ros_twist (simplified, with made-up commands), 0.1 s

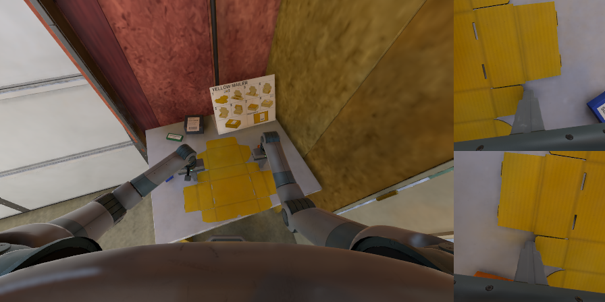R 584 -199 17, 1 -1 -100, -20 98 -1, 0. L 504 176 16, 0 1 -100, -21 98 1, 0. Base. Head 0 57. Camera 126 0 893, 54 0 -84, 0 -100 0

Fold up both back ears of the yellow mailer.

right_twist: {linear: {x: 0.000, y: 0.035, z: 0.098}, angular: {x: 0.00, y: 0.00, z: 0.00}}
right_gripper: {position: 0.000}
left_twist: {linear: {x: 0.000, y: -0.038, z: 0.095}, angular: {x: 0.00, y: 0.00, z: 0.00}}
left_gripper: {position: 0.000}
cmd_vel: {linear: {x: 0.000, y: 0.000}, angular: {z: 0.00}}
head: {pan: 0.00, tilt: 0.00}
